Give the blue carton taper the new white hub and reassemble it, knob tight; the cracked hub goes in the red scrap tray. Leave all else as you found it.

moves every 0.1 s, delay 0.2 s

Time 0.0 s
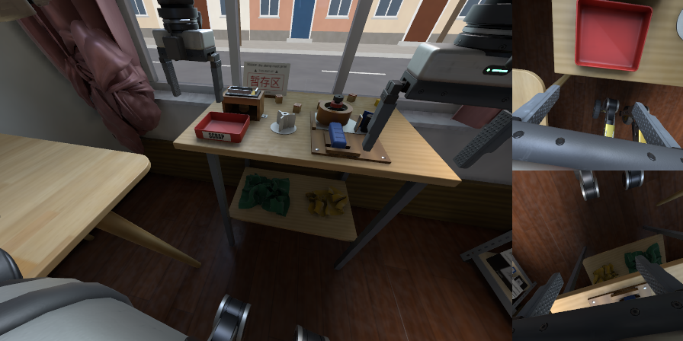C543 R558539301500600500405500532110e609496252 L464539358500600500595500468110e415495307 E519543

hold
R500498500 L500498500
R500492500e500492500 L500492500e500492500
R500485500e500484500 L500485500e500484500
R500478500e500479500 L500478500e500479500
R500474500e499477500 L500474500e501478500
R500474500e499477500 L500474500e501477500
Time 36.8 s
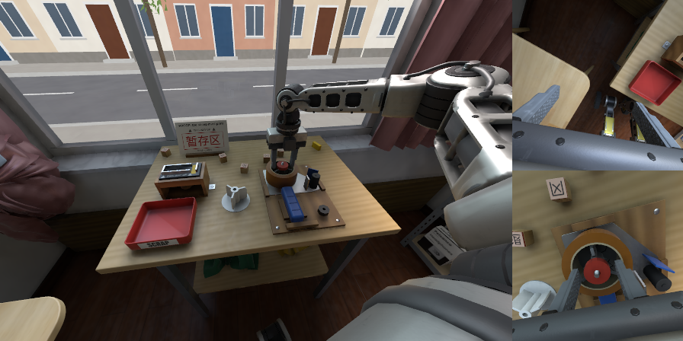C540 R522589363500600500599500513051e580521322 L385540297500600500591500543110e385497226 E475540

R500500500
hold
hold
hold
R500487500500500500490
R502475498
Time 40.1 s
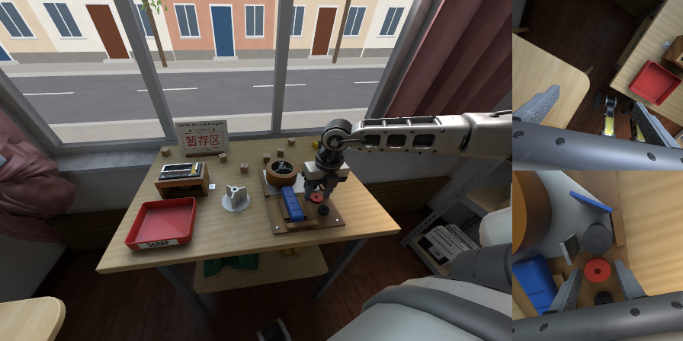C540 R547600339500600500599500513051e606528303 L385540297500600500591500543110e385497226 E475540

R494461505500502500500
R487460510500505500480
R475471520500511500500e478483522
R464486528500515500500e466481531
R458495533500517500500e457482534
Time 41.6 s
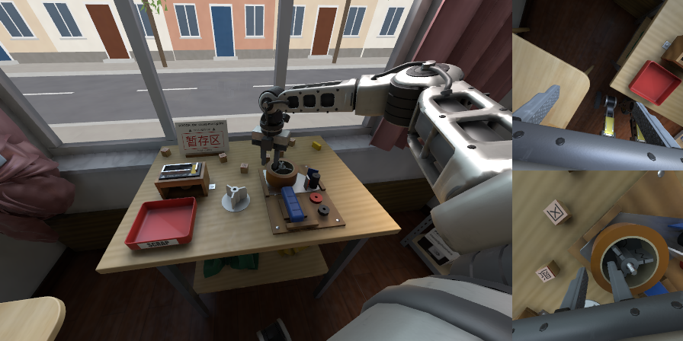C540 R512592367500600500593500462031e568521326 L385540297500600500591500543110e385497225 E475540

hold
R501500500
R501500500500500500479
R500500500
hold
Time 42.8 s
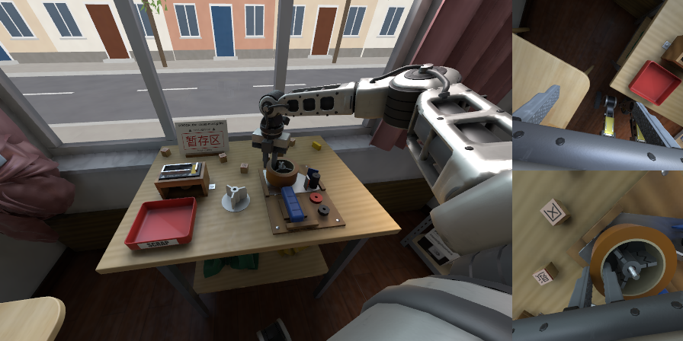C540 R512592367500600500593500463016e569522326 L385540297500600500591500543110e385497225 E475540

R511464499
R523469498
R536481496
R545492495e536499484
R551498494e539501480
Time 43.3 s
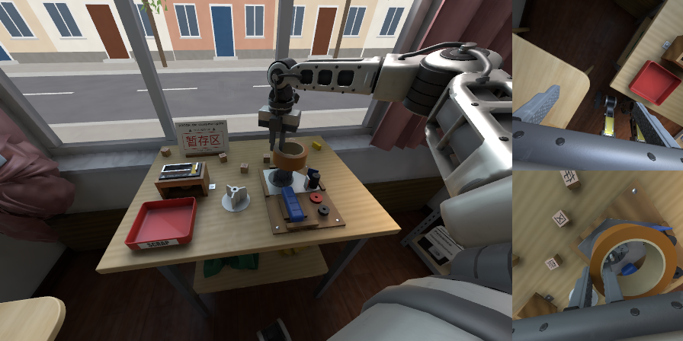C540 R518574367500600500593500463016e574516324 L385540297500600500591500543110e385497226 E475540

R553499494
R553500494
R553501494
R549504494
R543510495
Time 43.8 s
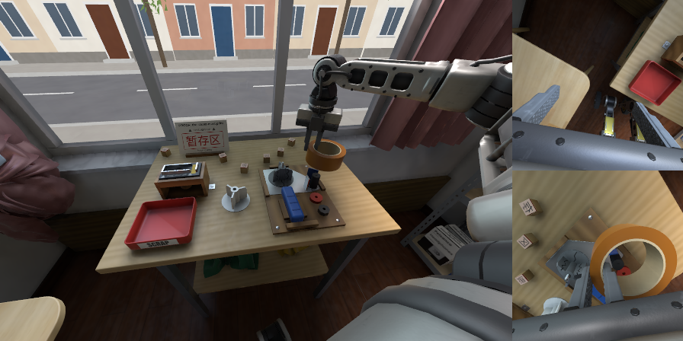C540 R545573364500600500593500463016e594518313 L385540297500600500591500543110e385497226 E475540

R531522497
R519532498
R509536499
R503534499
R500530500
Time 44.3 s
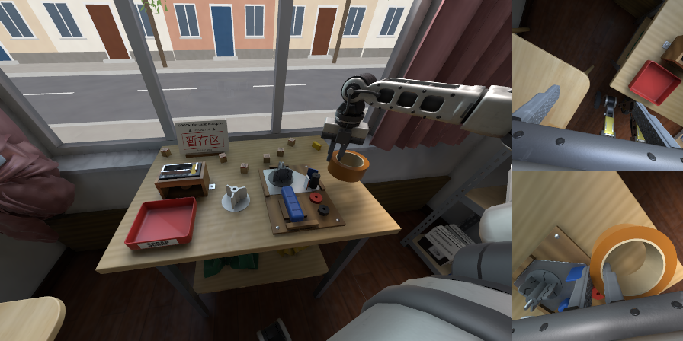C540 R562584362500600500593500463016e605524304 L385540297500600500591500543110e385497225 E475540

R499525500
R499517500
R500509500
R500503500
hold
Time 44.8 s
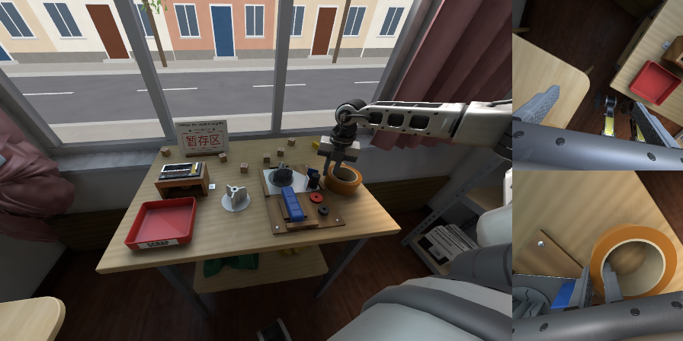C540 R563598362500600500593500463016e605527305 L385540297500600500591500543110e385497225 E475540

R500500500
hold
R500500500500500500515
hold
hold
hold
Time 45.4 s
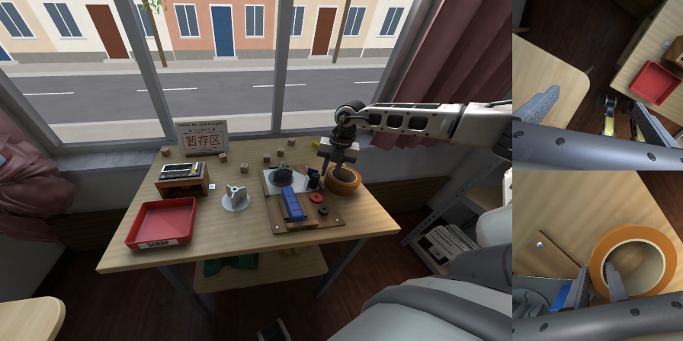C540 R563598362500600500593500463031e604527305 L385540297500600500591500543110e385497226 E475540

R500498500
R500485500e501494498
R499470500500499500500
R492462500500490500500
R483463499500477500490
R471474499500463500500
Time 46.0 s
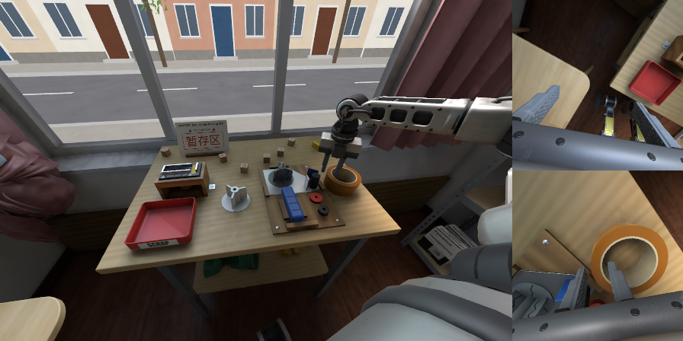C540 R563592362500600500593500463031e605526304 L385540297500600500591500543110e385497226 E475540

R463486499499453500500
R460495499499449500500e479489518
R460499500500448500500
R460500499500448500500
R461503499500449500500
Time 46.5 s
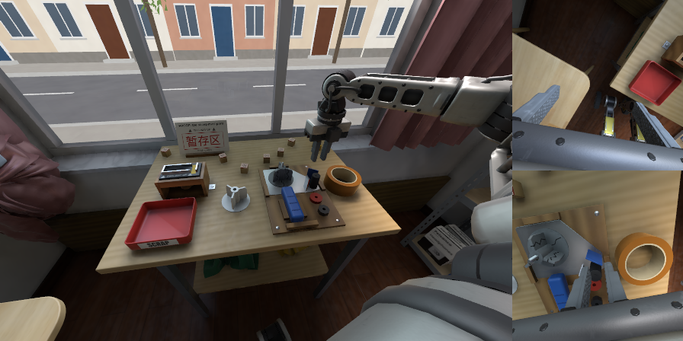C540 R547580361500600500595500530021e598521310 L385540297500600500590500543110e385497225 E475540

R467513499500456500500
R475523499500467501500
R487530500500482501500e490507507
R496531500e495508504
R500524500500499500500e498507502
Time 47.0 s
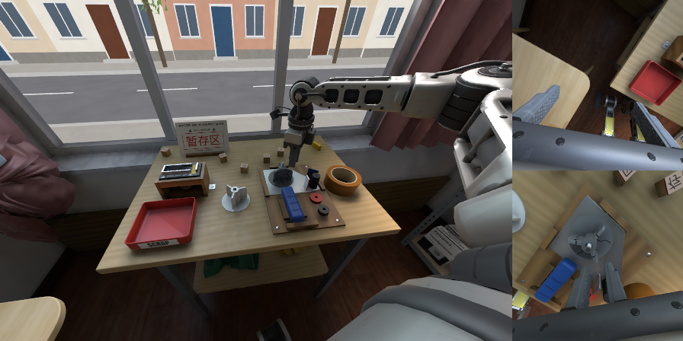C540 R529585361500600500542500591021e587521319 L385540297500600500591500543110e385497226 E475540

R500514500e499504501
R500506500
R500502500500500500478
hold
hold
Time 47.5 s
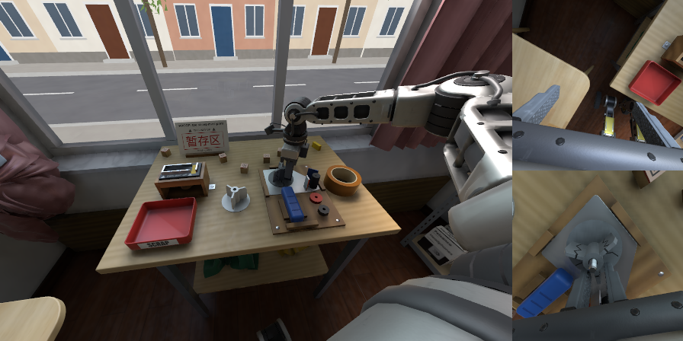C540 R528596361500600500537500593021e585524320 L385540297500600500591500543110e385497226 E475540

hold
hold
hold
R500489500
R500478500
R500470500
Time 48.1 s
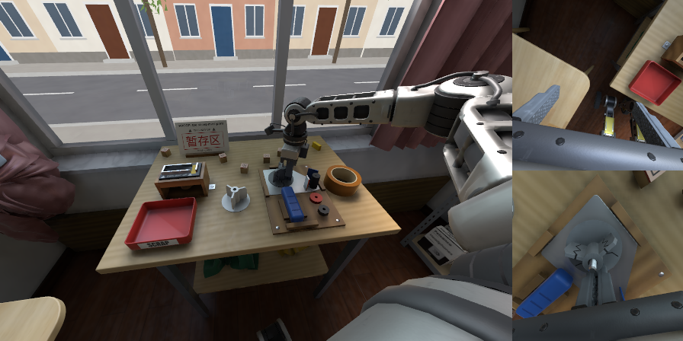C540 R528596361500600500537500593004e585524320 L385540297500600500591500543110e385497225 E475540

R500467500
R500464500
R498465499
R488469493
R475475486e488485503
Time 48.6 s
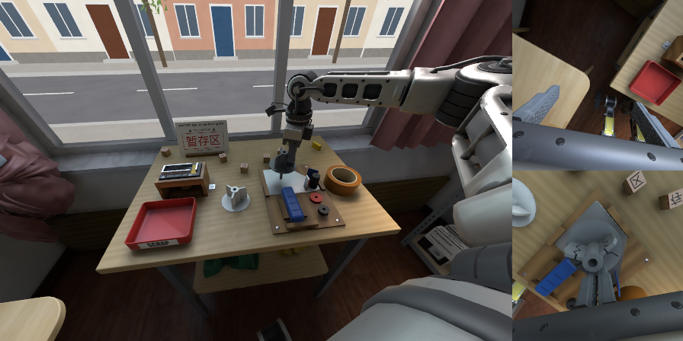C540 R528579361500600500537500593004e586519319 L385540297500600500590500543110e385497226 E475540

R462485479e480486507
R455494475e474488509
R451500473
R450500473
R449500473
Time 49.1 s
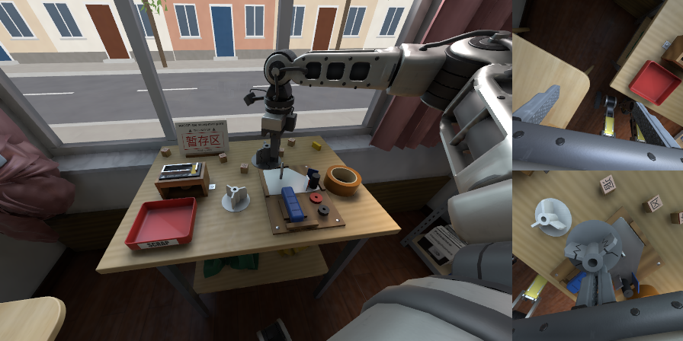C540 R511570351500600500537500593004e578512321 L385540297500600500590500543110e385497226 E475540

R450500472
R450500472
R450500472
R449500473e454493499
R450500473
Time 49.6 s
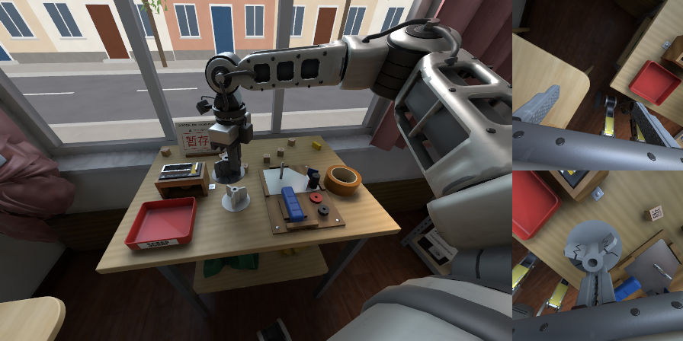C540 R484570336501600500537500593004e557509326 L385540297500600500590500543110e385497226 E475540

R450500472
R450501472
R452506474
R457513476
R469521483
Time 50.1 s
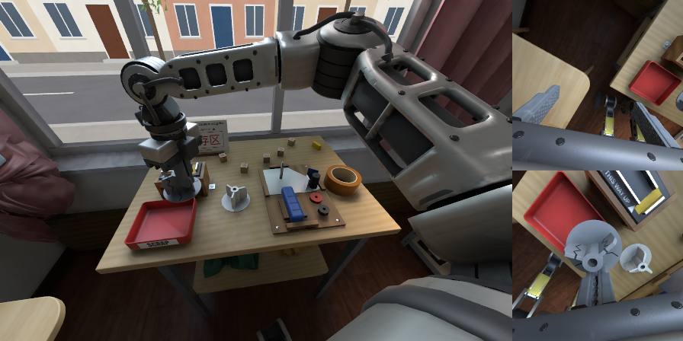C540 R457570322501600500537500593004e531508323 L385540297500600500591500543110e385497226 E475540

R482525490
R493520497
R498512499
hold
hold
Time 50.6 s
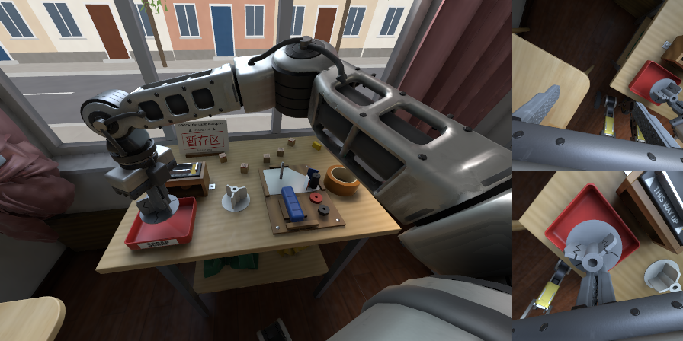C540 R445580315500600500537500593004e516513319 L385540297500600500591500543110e385497226 E475540

hold
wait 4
R497511502
R494524504
R494533503
R497534501
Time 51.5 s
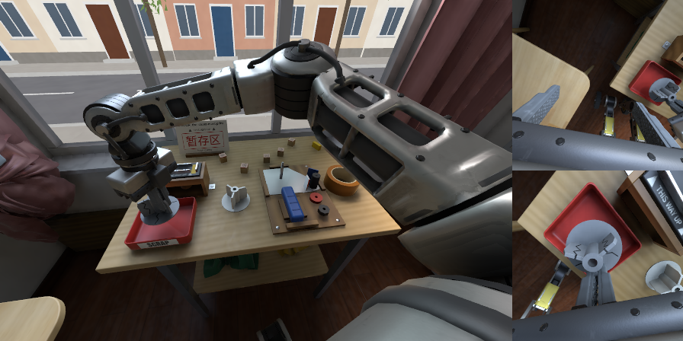C540 R445582315500600500537500593004e516515320 L385540297500600500591500543110e385497226 E475540

R500527500
R500516499
R500506500
hold
hold
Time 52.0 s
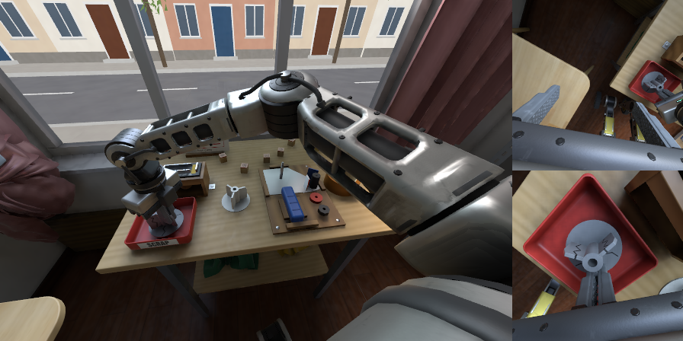C540 R444597316500600500537500593004e513523319 L385540297500600500591500543110e385497226 E475540

R500500500500500500518
hold
hold
hold
R500497500
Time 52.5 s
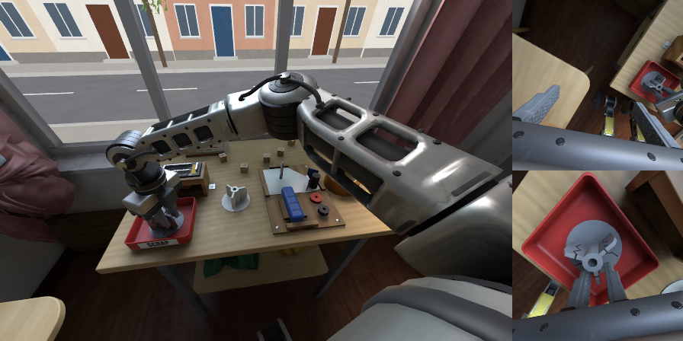C540 R443597316500600500537500593022e513523319 L385540297500600500591500543110e385497226 E475540

R500483500
R502468501500502500500
R510460504501510500500
R521461509500520500500e523472505
R534474516500532500500
R544488520500542500500
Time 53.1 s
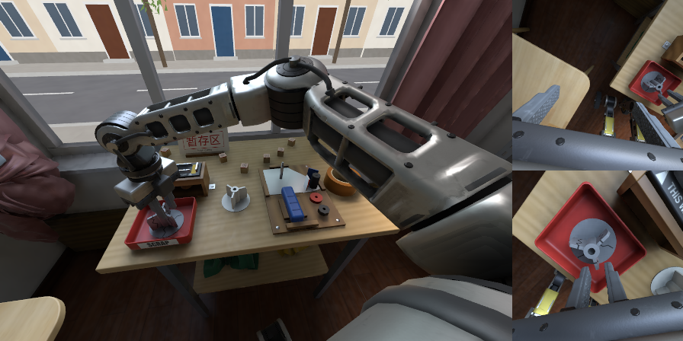C540 R445586317500600500542500591022e516517320 L385540297500600500591500543110e385497226 E475540

R549496522500547500500
R551499523500549500500
R550503522500549500500
R547508520499545500500e541495502
R534514515499533500500
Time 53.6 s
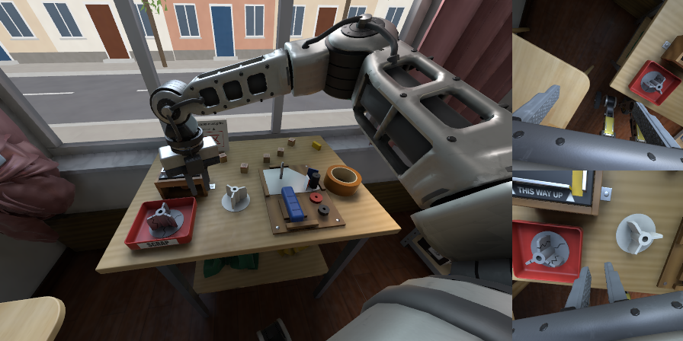C540 R468579327500600501593500538022e538508325 L385540297500600500591500543110e385497226 E475540

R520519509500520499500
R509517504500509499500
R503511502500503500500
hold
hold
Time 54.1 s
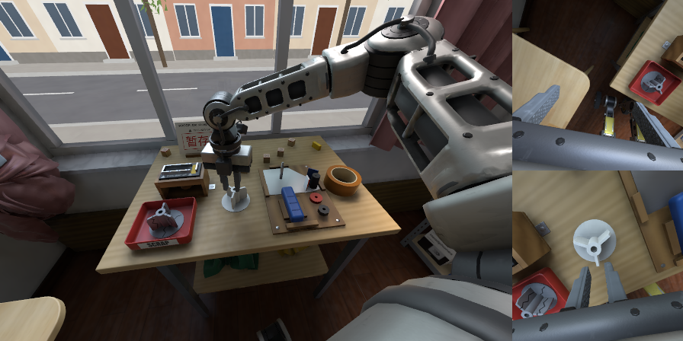C540 R483586334500600500599500486022e552508326 L385540297500600500591500543110e385497226 E475540

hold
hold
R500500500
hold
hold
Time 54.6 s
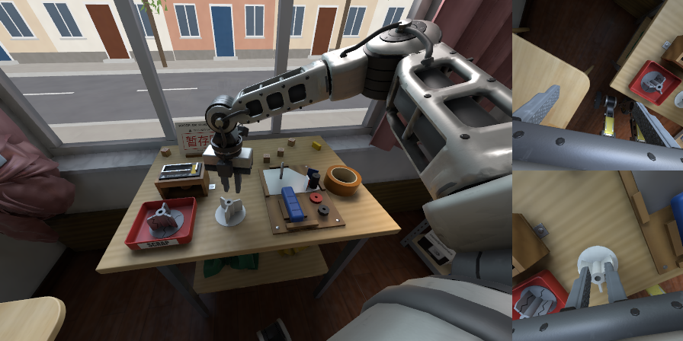C540 R483587334499600500599501486022e552509326 L385540297500600500590500543110e385497226 E475540

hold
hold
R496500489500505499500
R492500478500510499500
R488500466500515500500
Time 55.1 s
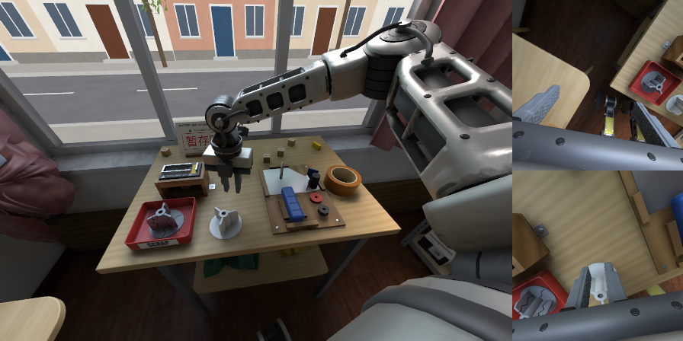C540 R483587334499600500599501486022e552509326 L385540297500600500591500543110e385497226 E475540

R486500459500518501500
R487500463500515500500
R491500473500511500500
R494500484500508500500
R497500491
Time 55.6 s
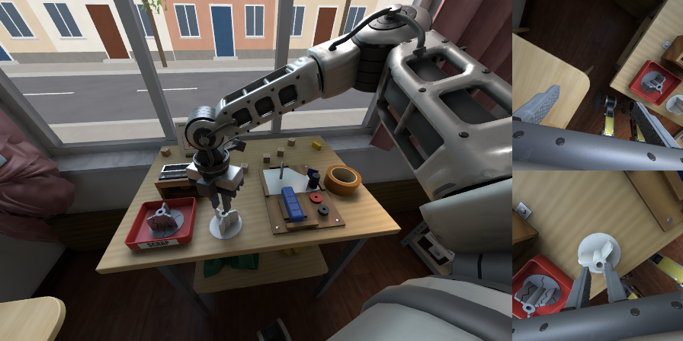C540 R478587317500600500592500462022e544505325 L385540297500600500591500543110e385497226 E475540

R499500496499502500500
hold
R500500500500500500500
hold
R500501500500497500500
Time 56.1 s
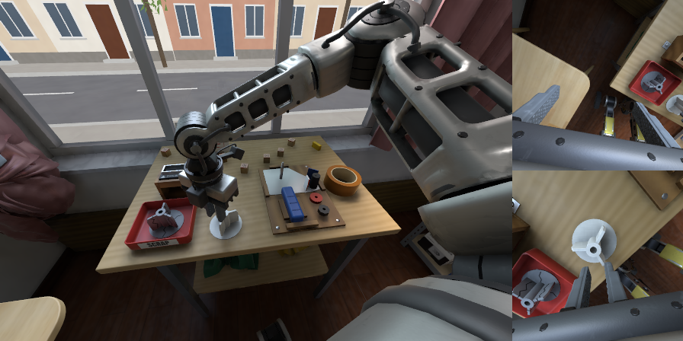C540 R476587312500600500589500455022e541504324 L385540297500600500591500543110e385497226 E475540

R503507500500483500500
R506513499500471500500e503507503
R505521498500477500500
R502525499
R501521500500498500500
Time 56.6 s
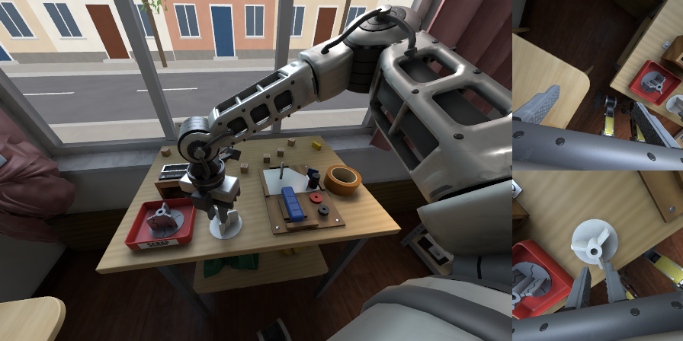C540 R477590312500600500597500476022e542506325 L385540297500600500591500543110e385497226 E475540

R500512500
R500505500
R500501500500500500478
hold
hold
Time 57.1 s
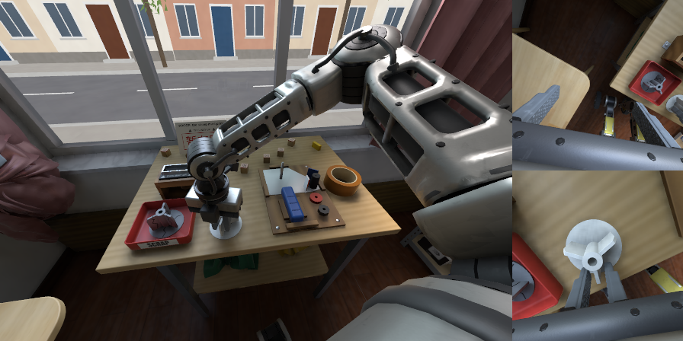C540 R478598312500600500599500484022e540510326 L385540297500600500590500543110e385497226 E475540

hold
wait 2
R500488500
R500475500
R500464500
R501459501
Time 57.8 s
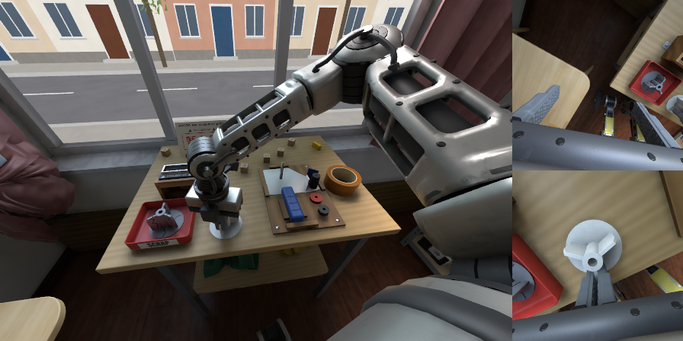C540 R478597312500600500599500484004e541509326 L385540297500600500590500543110e385497225 E475540

R507457508500499500500
R516460516500497500500
R528473527500495500500
R536488536500494500500
R541498541500493499500e542508497
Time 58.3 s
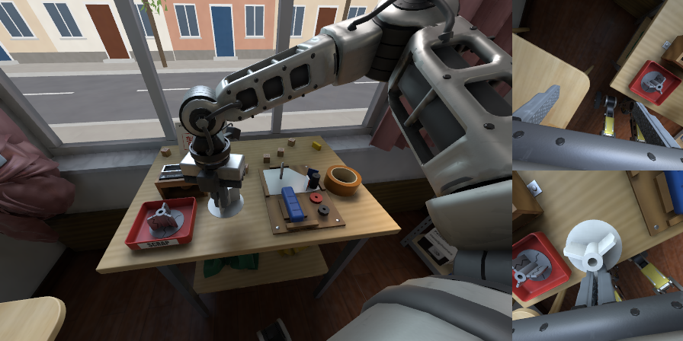C540 R481576315500600500599500486004e550501323 L385540297500600500591500543110e385497226 E475540

R543500542500492499500e539509495
R542500542500492500500e537511494
R542500542501492500500e533512493
R542501542501492499500e528511493
R541500540500492499500e524510493
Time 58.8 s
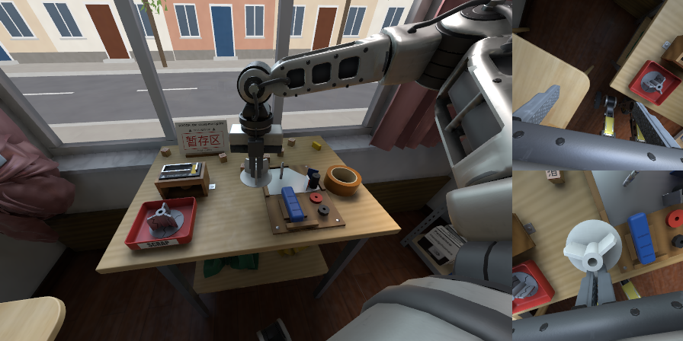C540 R502573336499600500600501499004e572505321 L385540297500600500591500543110e385497226 E475540

R535503534500494499500
R526506526500495500500
R515508515
R506507507501499500500
R501504502
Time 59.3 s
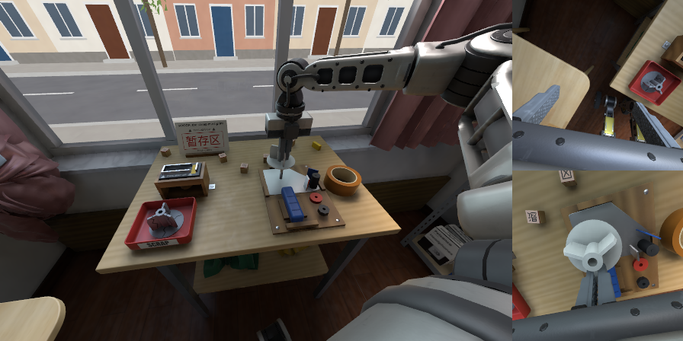C540 R521574355500600500599500512004e583511318 L385540297500600500591500543110e385497225 E475540

hold
hold
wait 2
R499500499
hold
hold
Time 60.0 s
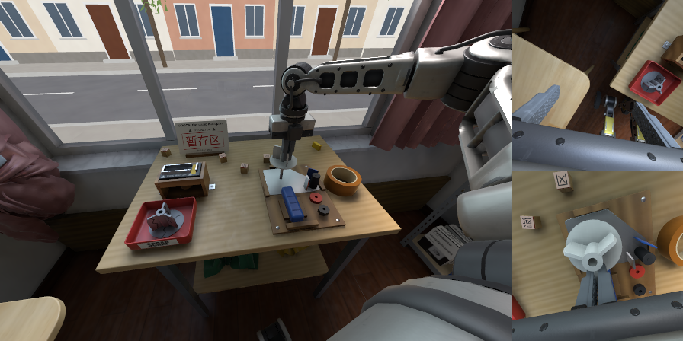C540 R523576357500600500599500513004e584512318 L385540297500600500590500543110e385497226 E475540

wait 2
R500501500
R500503500
R500505500
R500506500
R500506500
R500505500
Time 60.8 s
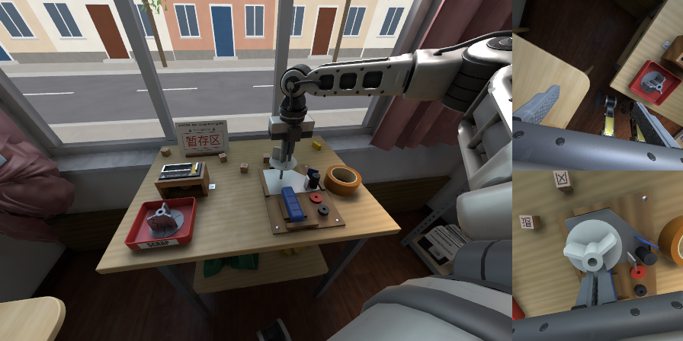C540 R523577357500600500599500513004e583512318 L385540297500600500591500543110e385497226 E475540

hold
hold
hold
R500509500
R500519501
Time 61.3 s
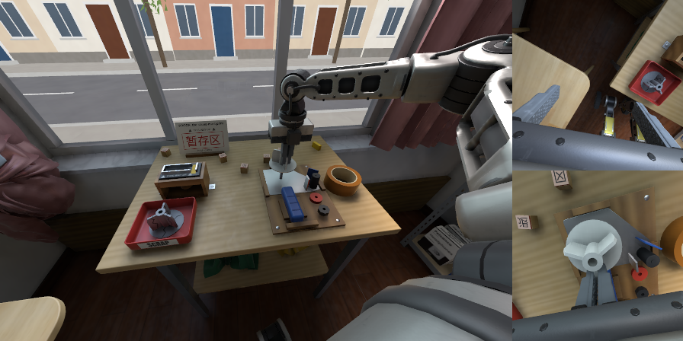C540 R523579356500600500599500513004e583513319 L385540297500600500591500543110e385497226 E475540

R500525500
R500525500
R500524500
R500521500
R500514500
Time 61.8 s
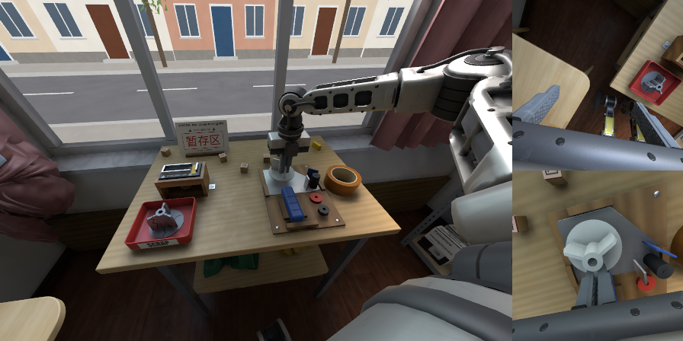C540 R523590357500600500599500513004e583516320 L385540297500600500591500543110e385497226 E475540

R500508500e498500501
R500504500
hold
hold
hold
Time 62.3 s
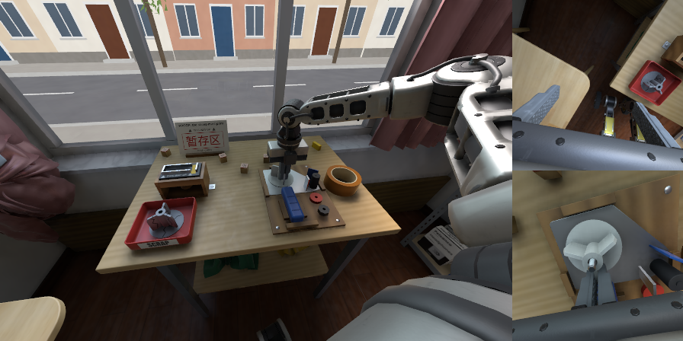C540 R523596357500600500599500513004e581518321 L385540297500600500591500543110e385497226 E475540

hold
R500500500500499500518
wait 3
R500499500
R500492500
R500484500
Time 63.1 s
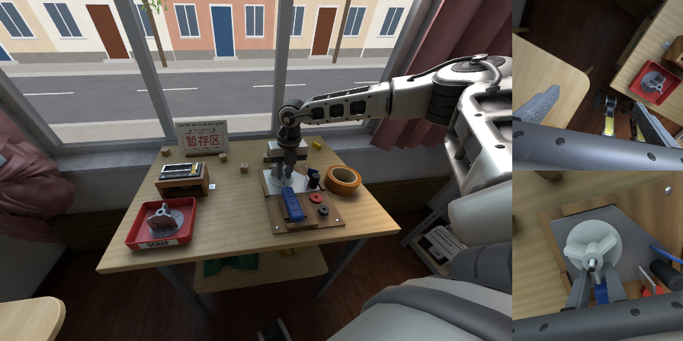C540 R523596357500600500599500513022e582518321 L385540297500600500590500543110e385497226 E475540

R500475500
R502471499
R514471498500495500500
R528475496499490499509
R541485494499486499500
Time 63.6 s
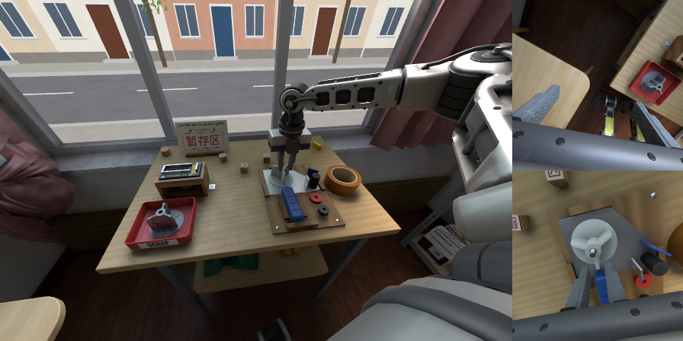C540 R524585356500600500599500514022e583515319 L385540297500600500590500543110e385497226 E475540

R547495493500483500500
R551500492500481500500
R551501492500481500500
R549505493500482500500
R545510494500484499500
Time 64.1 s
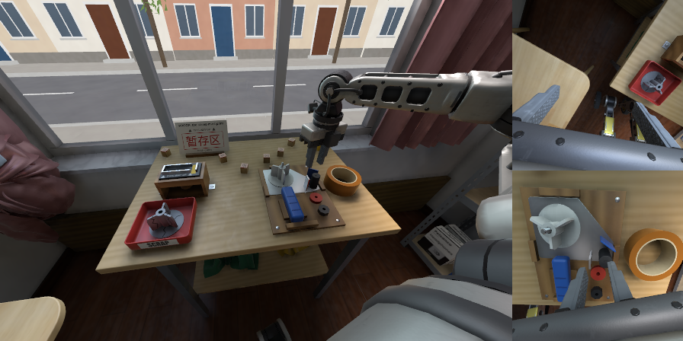C540 R547579353500600500591500542031e600519308 L385540297500600500591500543110e385497226 E475540

R532515495500488499500
R517518497499493499500
R507515499
R503510500
hold
